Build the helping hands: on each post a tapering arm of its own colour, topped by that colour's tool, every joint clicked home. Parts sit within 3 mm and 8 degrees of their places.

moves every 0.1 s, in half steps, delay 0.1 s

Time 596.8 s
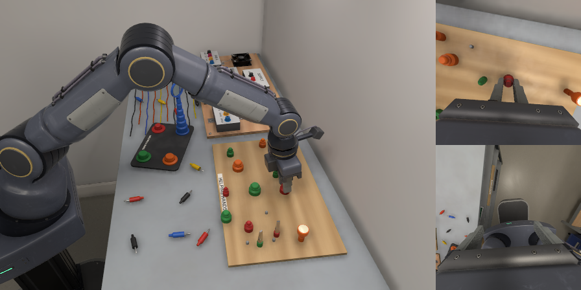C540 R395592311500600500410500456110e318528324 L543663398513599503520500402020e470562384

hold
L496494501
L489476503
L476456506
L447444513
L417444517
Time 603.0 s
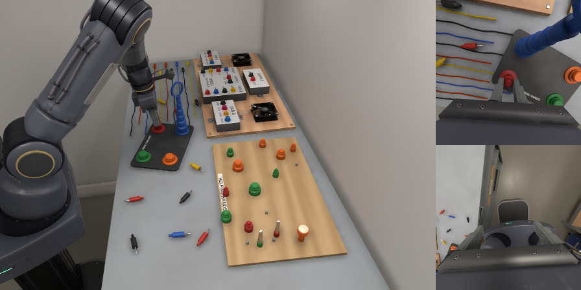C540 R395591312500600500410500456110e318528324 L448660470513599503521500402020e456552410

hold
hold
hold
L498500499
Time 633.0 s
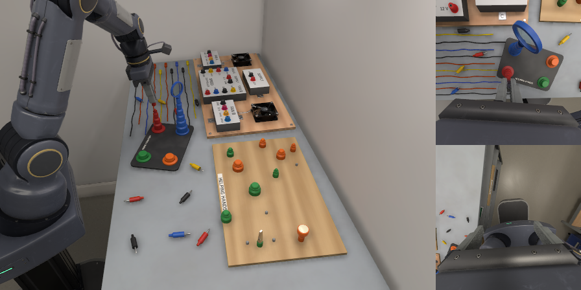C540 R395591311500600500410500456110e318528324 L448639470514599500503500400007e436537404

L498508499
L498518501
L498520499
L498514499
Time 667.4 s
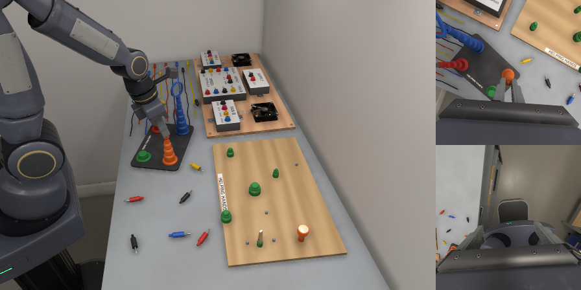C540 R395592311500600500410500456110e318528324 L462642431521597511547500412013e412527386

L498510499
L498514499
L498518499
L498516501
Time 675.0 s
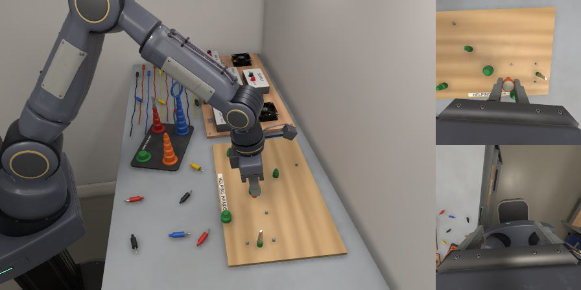C540 R395592311500600500410500456110e318528324 L519646383514599500497500400024e451545402

L415472570
L415472570
L415472570
L414470572
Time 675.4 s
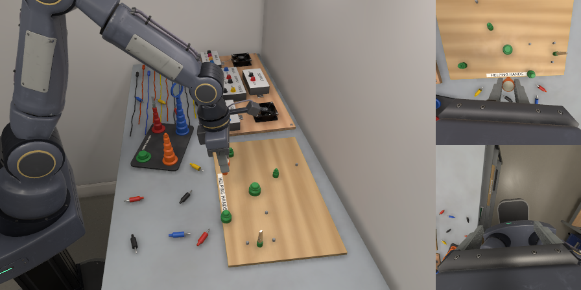C540 R395592311500600500410500456110e318528324 L502641398514599500497500400024e434535399

L412470574
L415472570
L415474570
L415474570e464490457
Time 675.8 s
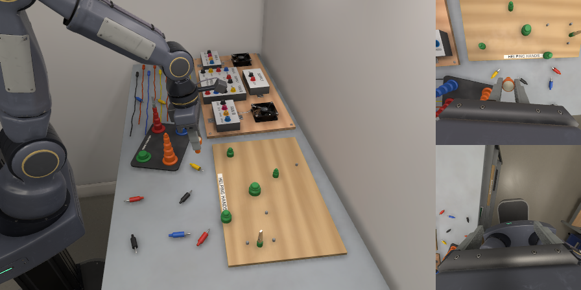C540 R395592311500600500410500456110e318528324 L484635413514599499497500400024e420529390

L414474572e474494460
L420480567
L431490556
L448500540
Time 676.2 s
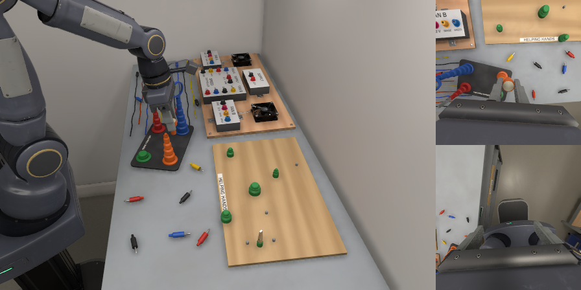C540 R395592311500600500410500456110e318528324 L468631427514599499497500400024e414528382

L471504523
L487502509
hold
hold
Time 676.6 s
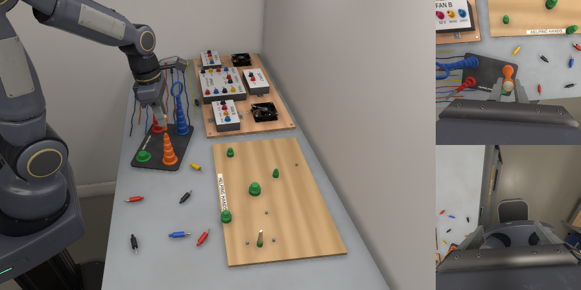C540 R395592311500600500410500456110e318528324 L463631431514599500497500400024e414527382

L500508500
L500518500
L500520500
L498514499
L498512501
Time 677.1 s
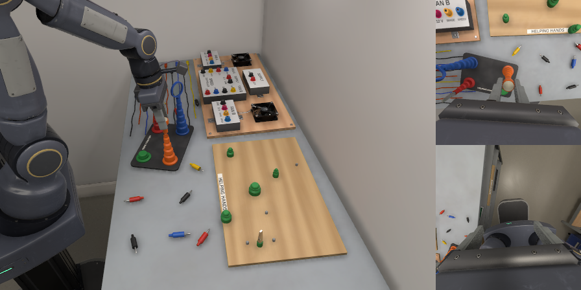C540 R395592311500600500410500456110e318528324 L463634431513599500497500400024e416528383

L498512501
L498514499
L498520499
L498524499
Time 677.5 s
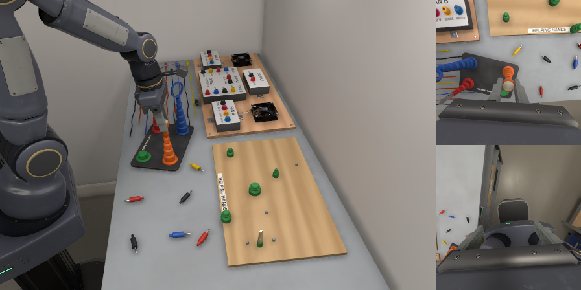C540 R395591311500600500410500456110e318528324 L463636431514599500497500400024e417528385

L498526499
L500524500
hold
L500518500
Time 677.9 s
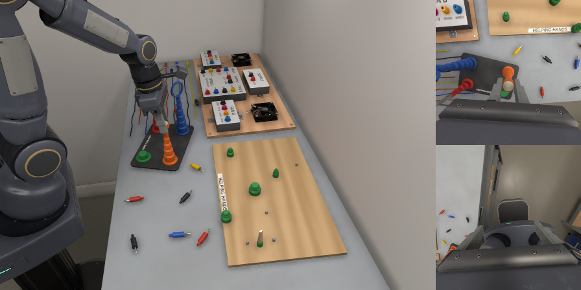C540 R394592311500600500410500456110e318528324 L463637431514599500497500400024e417528385

L498512499
L498510499
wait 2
L498502499
L498494499
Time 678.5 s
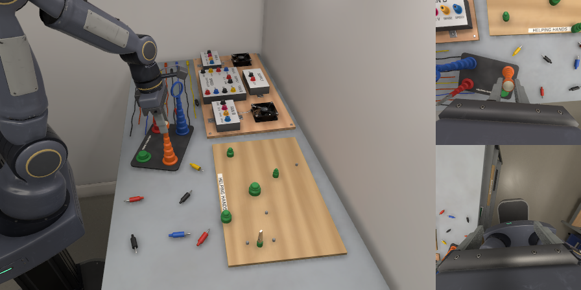C540 R395592311500600500410500456110e318528324 L463637431514599500497500400024e417528385

L498492499
hold
hold
L498492499500500500521
hold
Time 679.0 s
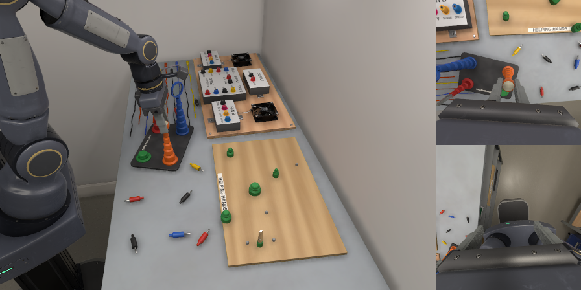C540 R395591311500600500410500456110e318528324 L463637431513599500497500400024e417528385

hold
hold
L498500501
hold
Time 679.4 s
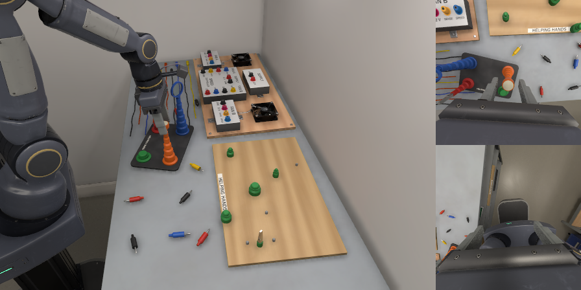C540 R395591311500600500410500456110e318528324 L463636431513599500497500400045e416528384

L502498501
L524488496
L550480491500498500500
L580494486500494500500
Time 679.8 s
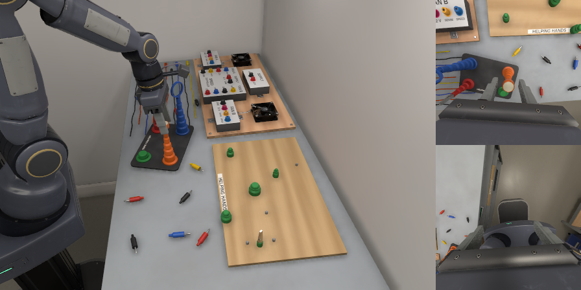C540 R395591311500600500410500456110e318528324 L465635431513599500497500400045e417528385

L600514483500490500500
L610530478500488500500
L607536471501488498500
L604538460501488498500
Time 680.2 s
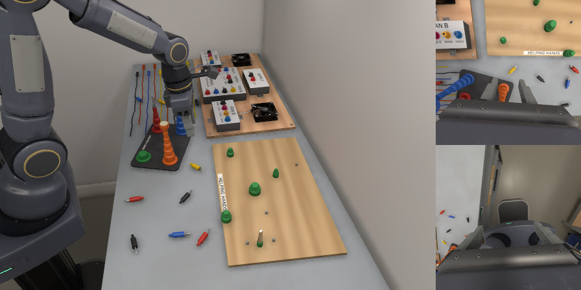C540 R395592311500600500410500456110e318528324 L484637427513599501503500400045e425531393

L600538446501488498500
L592536436501488498500
L584536427499488498500e562538525
L578538419499488498500
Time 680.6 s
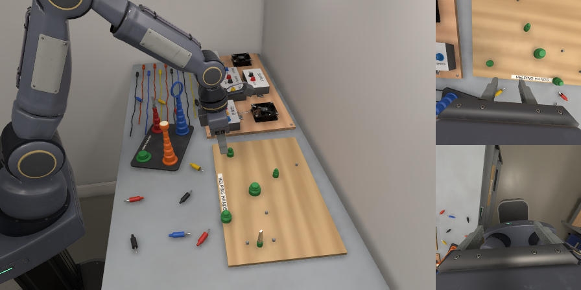C540 R395592311500600500410500456110e318528324 L505645417513599502511501401045e438537401

L571538422501488498500
L559540429501490498500
L543538447501492498500
L522524473
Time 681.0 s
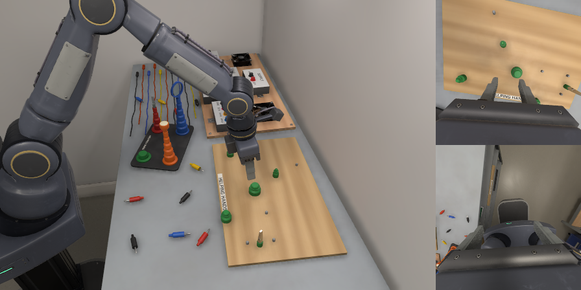C540 R395592311500600500410500456110e318528324 L520654401513599503519501402045e451546402

L507508489
L498498501498500499500
hold
hold
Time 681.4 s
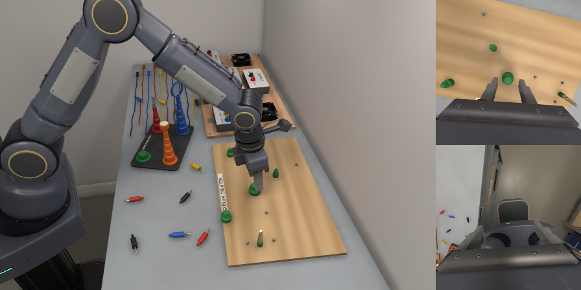C540 R395592311500600500410500456110e318528324 L523657397514599503521500402045e455549401

L496510501
L495522503
L495530503
L498528501
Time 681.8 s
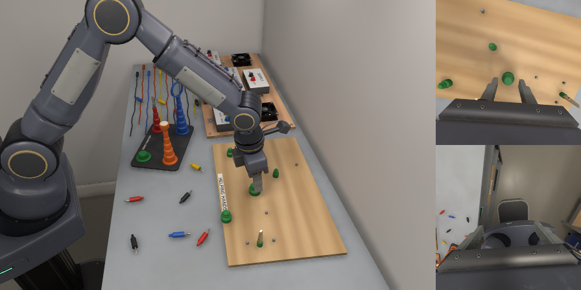C540 R395592311500600500410500456110e318528324 L523659397513599503521500402045e456550402

L496518499
hold
hold
hold
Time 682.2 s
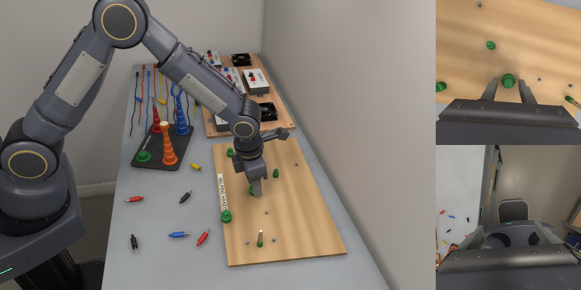C540 R395592311500600500410500456110e318528324 L523664397513599503521500402045e458551402

L498498501500500500460
L498498501500500500460
L498498501500500500460
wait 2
L498498499500500500469
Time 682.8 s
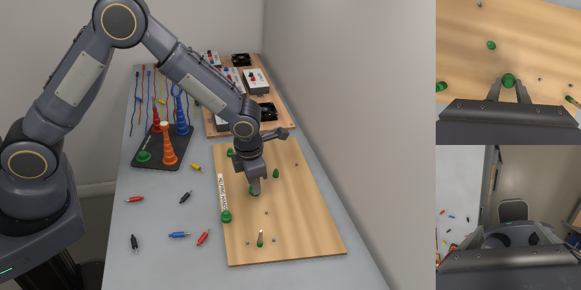C540 R395592311500600500410500456110e318528324 L523663398513599503521500402027e458551402

hold
hold
L496494501
L484482500
L464468496
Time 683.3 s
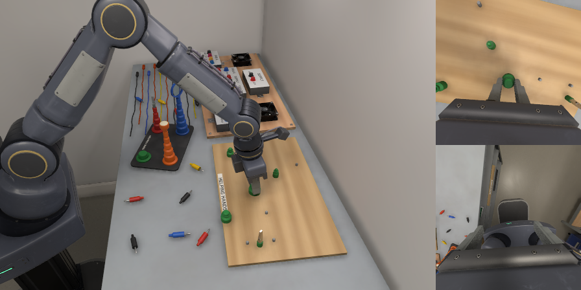C540 R395592311500600500410500456110e318528324 L523663398513599503521500402026e458551402

L434462492
L408466490
L393474488
L385482488
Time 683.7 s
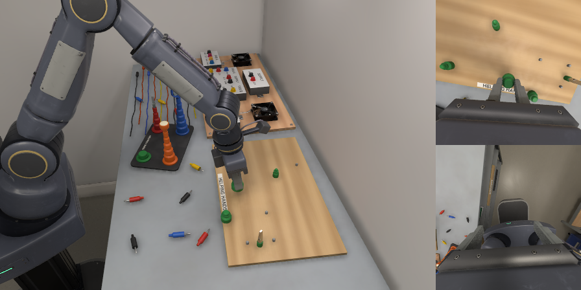C540 R395592311500600500410500456110e318528324 L508656396514599503521500402026e448543400

L384486491
L387488498
L387488511
L390488524
